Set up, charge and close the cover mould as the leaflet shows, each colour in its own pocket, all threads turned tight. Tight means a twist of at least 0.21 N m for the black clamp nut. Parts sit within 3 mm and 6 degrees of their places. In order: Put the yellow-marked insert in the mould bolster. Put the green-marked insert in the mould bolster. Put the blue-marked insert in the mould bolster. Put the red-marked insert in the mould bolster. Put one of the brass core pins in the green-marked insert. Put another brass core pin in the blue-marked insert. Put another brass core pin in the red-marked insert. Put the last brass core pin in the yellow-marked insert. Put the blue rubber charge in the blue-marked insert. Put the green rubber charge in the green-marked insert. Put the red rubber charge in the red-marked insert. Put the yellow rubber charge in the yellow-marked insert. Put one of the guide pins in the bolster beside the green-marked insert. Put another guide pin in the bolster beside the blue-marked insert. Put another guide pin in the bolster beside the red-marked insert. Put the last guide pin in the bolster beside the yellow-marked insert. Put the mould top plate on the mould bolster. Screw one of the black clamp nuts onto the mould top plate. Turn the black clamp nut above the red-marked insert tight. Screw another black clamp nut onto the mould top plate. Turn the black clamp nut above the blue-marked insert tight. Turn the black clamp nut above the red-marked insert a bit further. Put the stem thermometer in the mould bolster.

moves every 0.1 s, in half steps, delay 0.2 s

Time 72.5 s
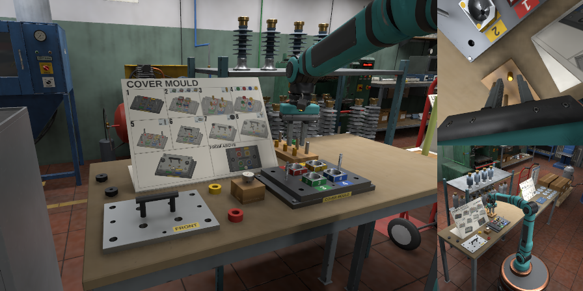C517 R564559457500600500400500499029

R500522498
R500514498
hold
hold
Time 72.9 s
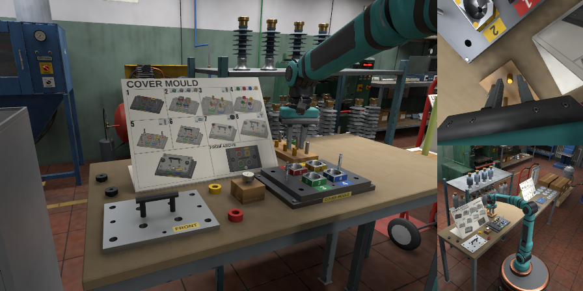C517 R563563457500600500400500499029

R499498498500500498471
hold
hold
hold
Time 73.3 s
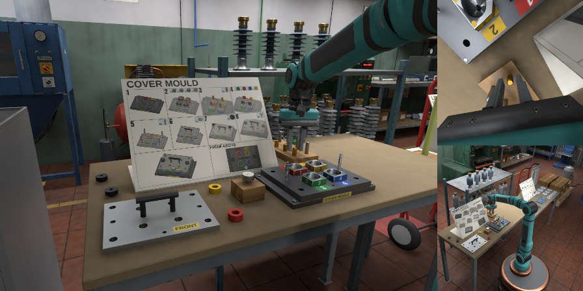C517 R563564457500600500400500499013

R501494496
R500478498
R501462496
R499454487
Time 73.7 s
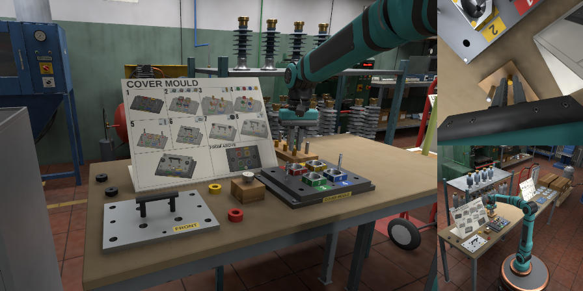C517 R563563457501600500400501499012

R498458473500502500500
R495460450500504500500
R495462425500506500500
R495466400500506500500
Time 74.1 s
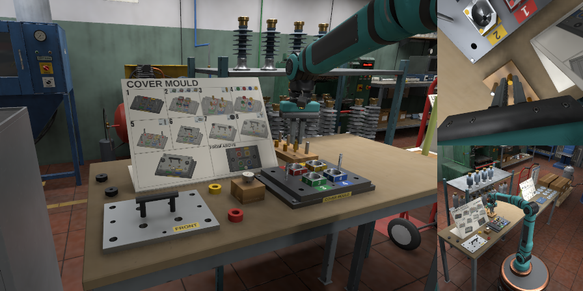C517 R563556453501600500400501500012

R494472386500508500500
R492480375500508502500
R491486371500508502500
R491494371500508500500
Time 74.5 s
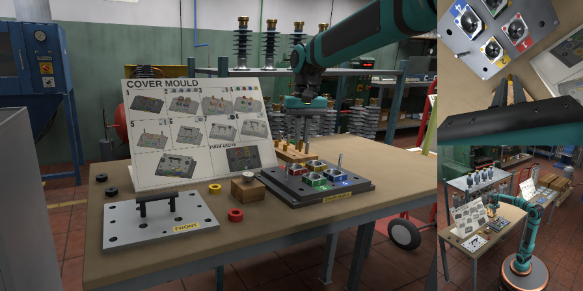C517 R562551435500600500400500504012

R493500373500508500500
R494510386498508500500
R495520400498508500500
R495528425
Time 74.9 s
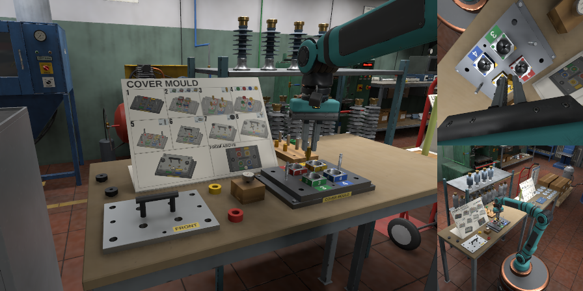C517 R561551413500600501400500509012

R497528450
R500522473500502502500
R501516488
hold
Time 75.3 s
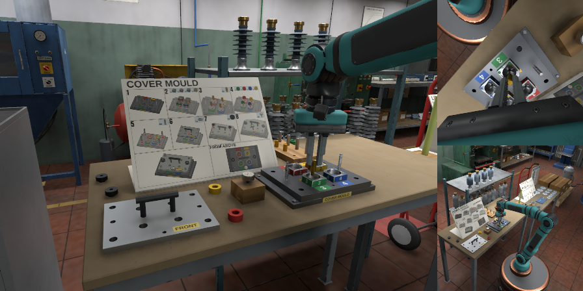C517 R560556403501600500401501512012

hold
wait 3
R500500498
R500502498
R501504496
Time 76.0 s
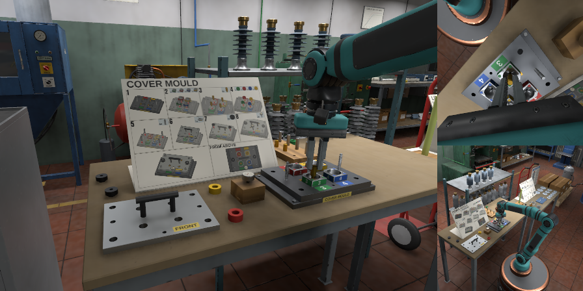C517 R560557402500600500401500512012

R503506497
R502508499
R502510499
R500510498
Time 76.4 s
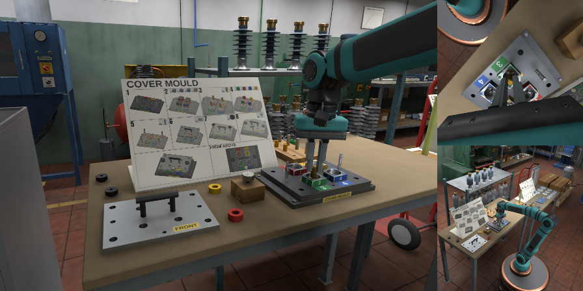C517 R560559402500600500401500512012

R500510498
R500508498
R500508498
R500506498
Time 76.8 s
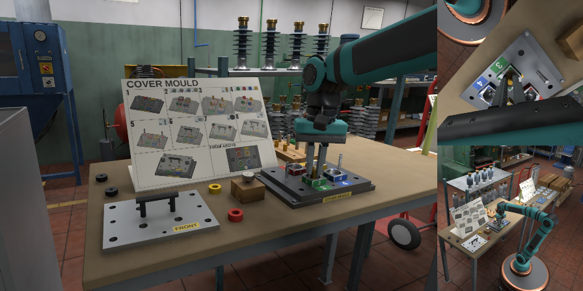C517 R560561402500600500401500512012

hold
hold
hold
R502500499500500500512
hold
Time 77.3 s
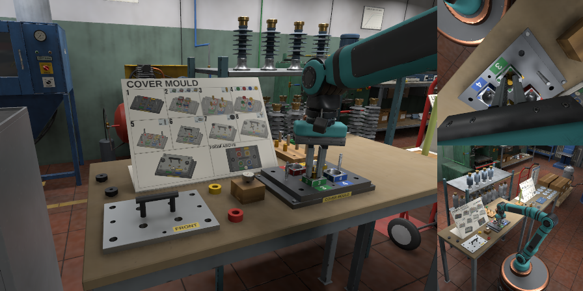C517 R560562402500600500401500512012

hold
hold
R500492500
R499484504
R500470516500502500500
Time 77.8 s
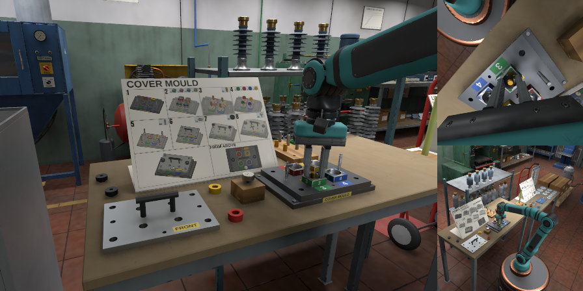C517 R560562402500600500401500512024

R500456533500504500500
R499444555500508500500
R498440578500510500500
R498444598500512500503
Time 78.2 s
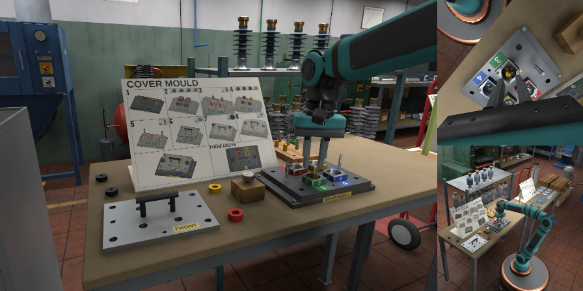C517 R560555407500600500401500514024

R498454613500512500500
R499466619500514500500
R498476623502514500500
R498486625502514500500
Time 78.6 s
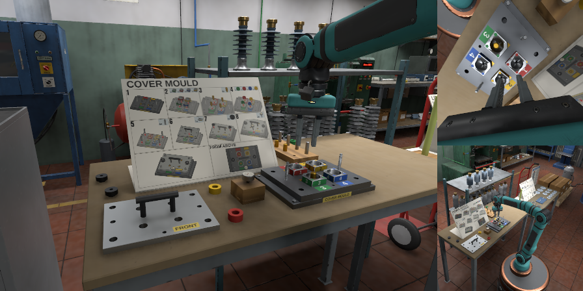C517 R559547426500600499402500522027

R498492625502512499500
R498502625500512498500
R498514621500512500500
R499528609500512500500
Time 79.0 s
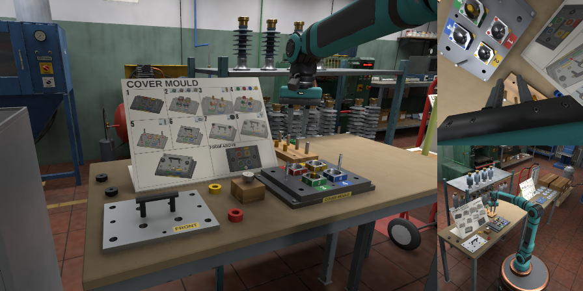C517 R559545448500600500405500530027

R499544590502510500500
R499552566502508500500
R499554541
R499546520
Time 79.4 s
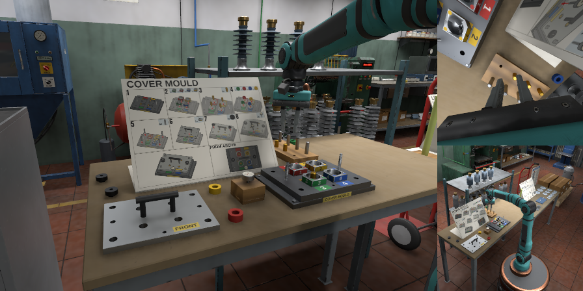C517 R559552466500600499407500536027

R499532506
R498516500
hold
hold
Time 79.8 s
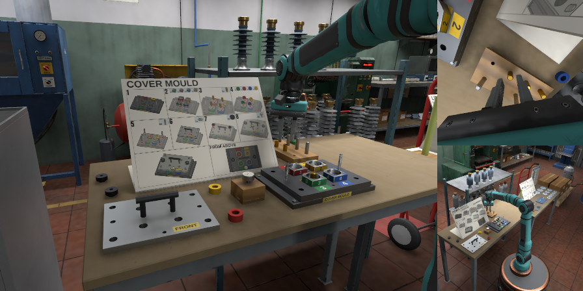C517 R559559469500600500407500537027

R500498498
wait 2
R500504498
R500512498
R500520498500502500500
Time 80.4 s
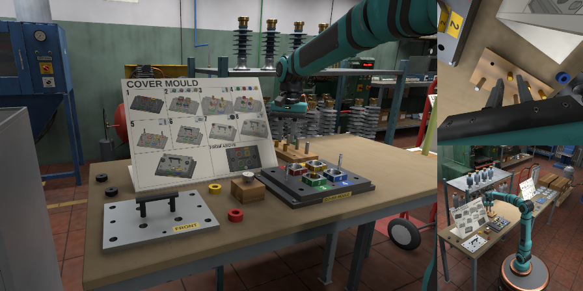C517 R559560469500600500407500537027

R499520498
R499512498
R499504498
hold
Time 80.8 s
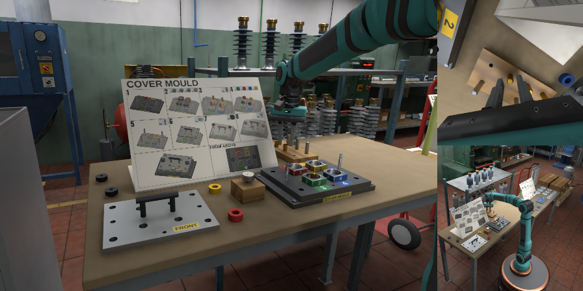C517 R558563469500600500407500537027

R500498498500500498473
hold
hold
hold
R500494498
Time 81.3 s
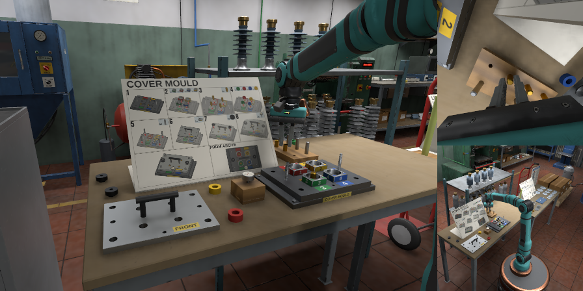C517 R559564469501600500407501537013

R500480498
R501462496
R501456486502504500500
R506458475502508500500
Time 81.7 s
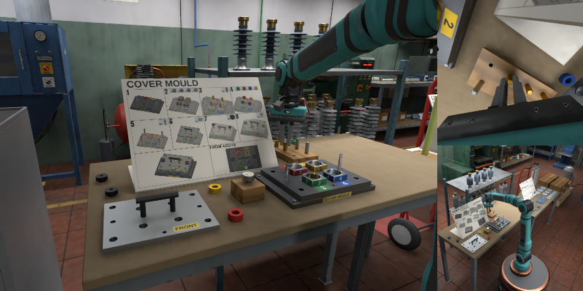C517 R559561469501600500407501538013

R511462453500516500500
R517462434500524500500
R525466411500534500500
R529472396500538500500
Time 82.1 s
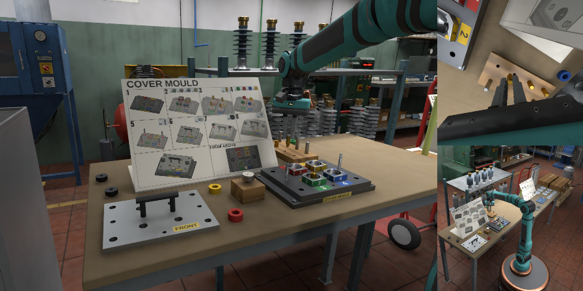C517 R560555462500600500411500545013

R533480386500542500500
R534486383498542500500
R534490381498544500500
R532494380498542500500
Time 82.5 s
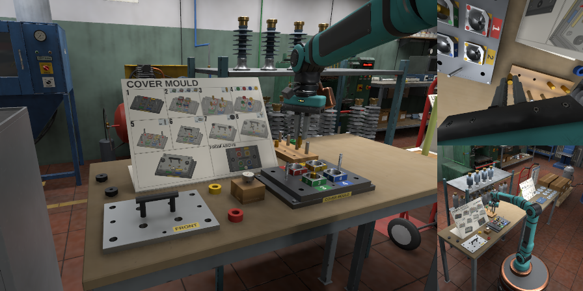C517 R566551444500600501425500566013

R532498382500542500500
R531504384500542500500
R530512396500538500500
R525520409498532500500
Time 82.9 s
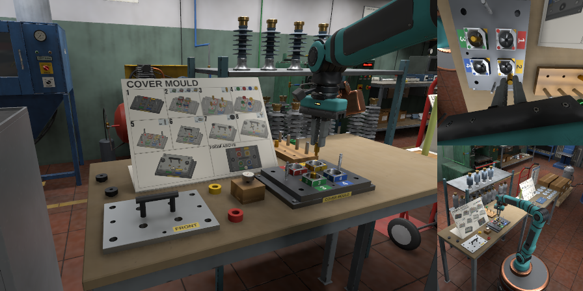C517 R572551423500600501445499583013

R519526435498524500500
R512528456498516500500
R507522477500508500500
R503514488
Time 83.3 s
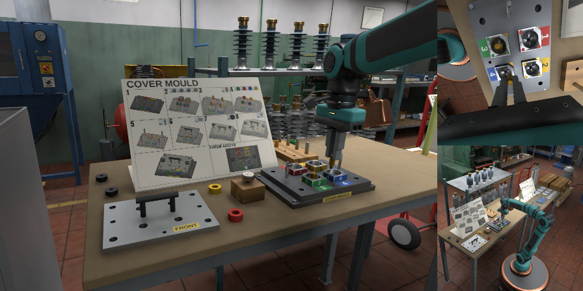C517 R575555410500600500459500591013

R501506494
hold
hold
hold
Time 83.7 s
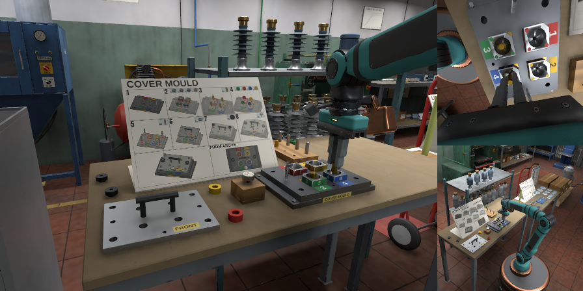C517 R575557409500600500460500592013

hold
R502500499
R502502499
R502504499
R502506500
R500508500
R500510498
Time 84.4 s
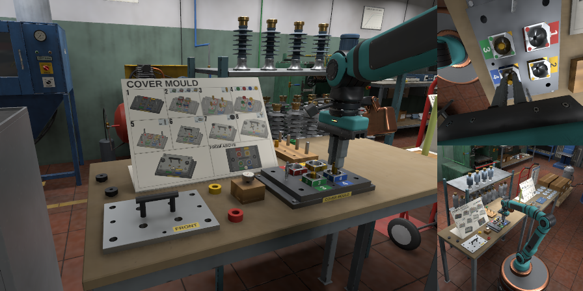C517 R576558409500600500460500592013

R500510498
R502510499
R500510498
R500508498
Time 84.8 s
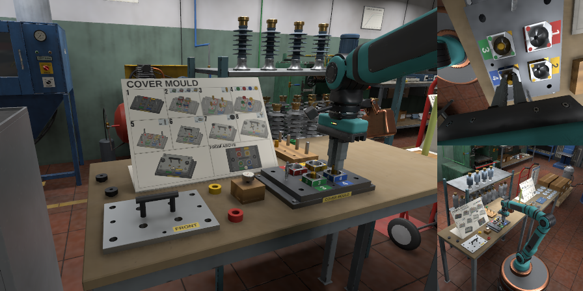C517 R576560409500600500460500592013

R500508498
hold
hold
R500498498
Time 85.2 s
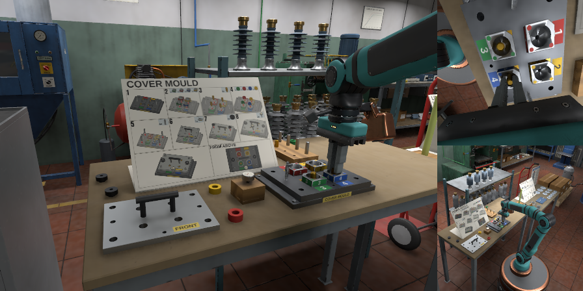C517 R576562409500600500460500592013

hold
hold
hold
R500498498500500500512
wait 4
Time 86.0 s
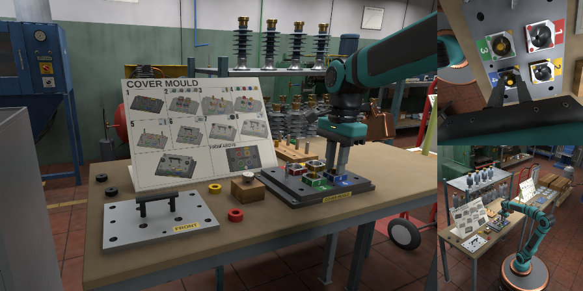C517 R576562409500600500460500592025

R502490500
R502480500
R508464508500502500500
R514452520500506500500
R520448546500510500500
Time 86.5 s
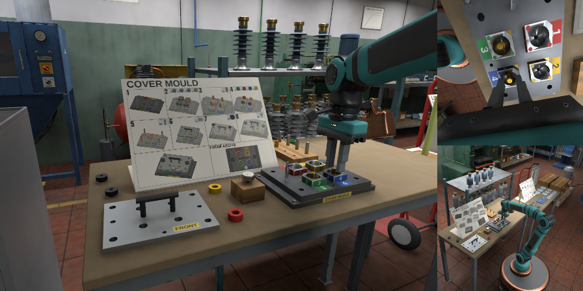C517 R576559409500600500461500592025

R523452569500514500500
R521466595500518500500
R515480612500522500503
R502490622500524500500
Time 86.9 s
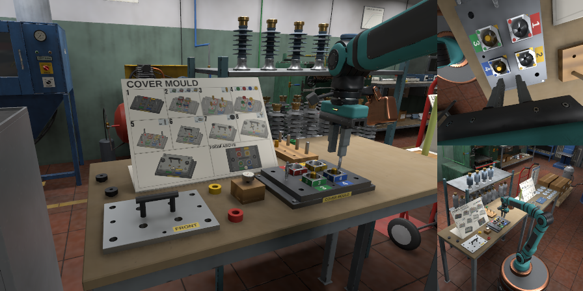C517 R579551420500600500468500595025

R489494625500524500500
R477496626502524500500
R467500624502522500500
R460502620502524500500
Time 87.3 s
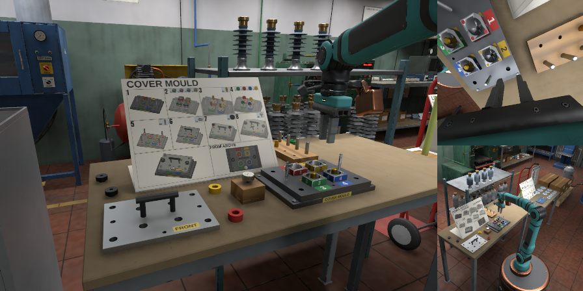C517 R578550442500600500482500598028

R452504618500524500500
R441508611500524500500
R430512605502522500500
R426518589502522500500
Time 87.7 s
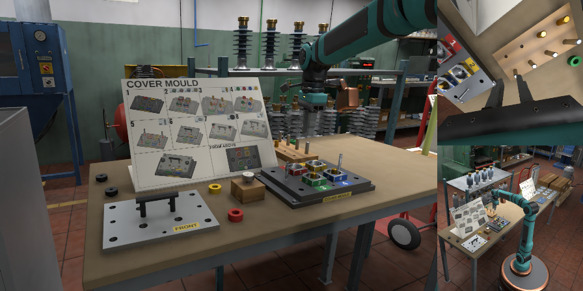C517 R570551464500600499497501600028

R426524571502520500500
R437530549502516500500
R450530529502512500500
R468526515
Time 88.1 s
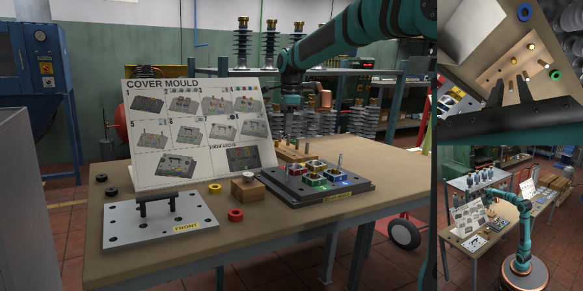C517 R558555478500600500509500600028

R485518505
R496510501
R500504498
hold
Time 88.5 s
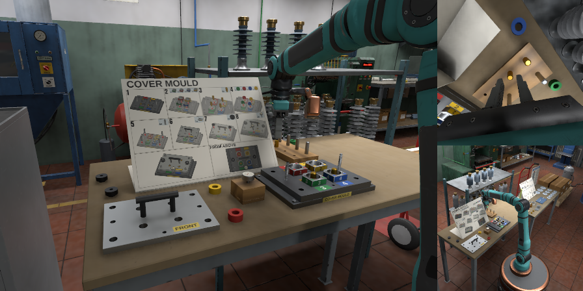C517 R554559480500600500512500599028

hold
hold
R499504498
R499512498
R498520500
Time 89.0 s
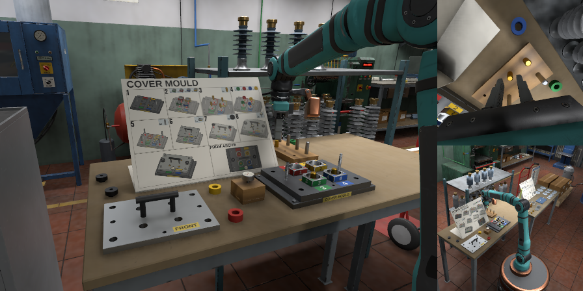C517 R554560480500600500512500599028

R499520498
R499512498
hold
R500498498
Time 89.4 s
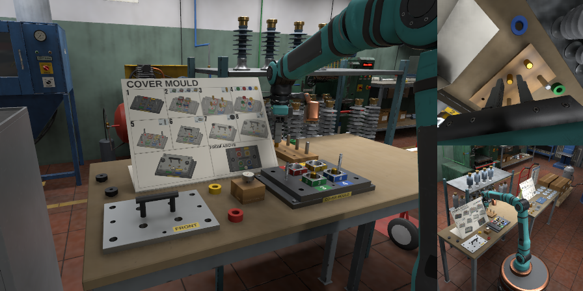C517 R553564480500600500512500599028

R500498498500500500473
hold
hold
hold
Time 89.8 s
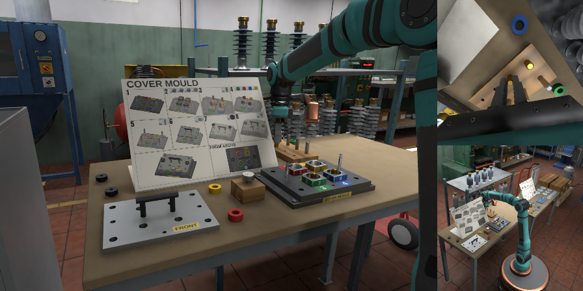C517 R554564480500600500512500599013

R499494498
R499478498
R499460498
R500446498
R500440498
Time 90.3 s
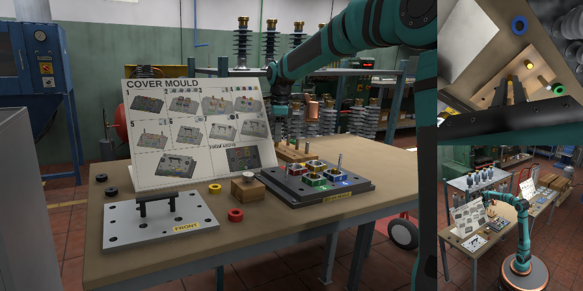C517 R553561480500600500512500599013

R503426497
R506412491
R519408480
R531416464
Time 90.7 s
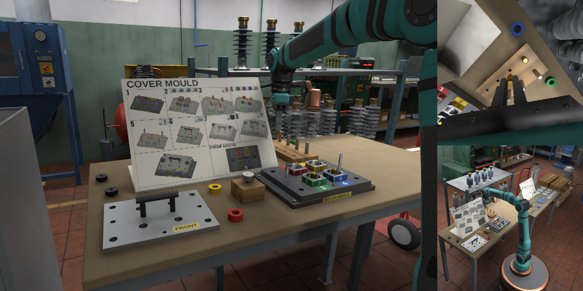C517 R554549480500600500512500599013

R543438440
R550462417
R547482394
R538496382
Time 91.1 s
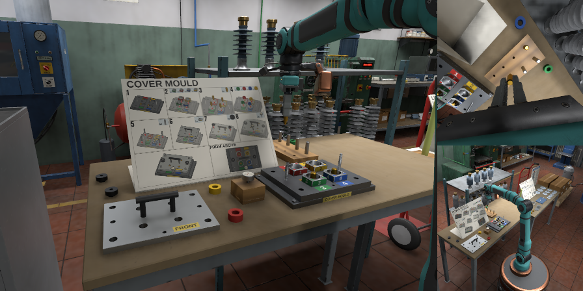C517 R561538471500600500512500599013

R523506374
R510514371
R498520370
R487526372
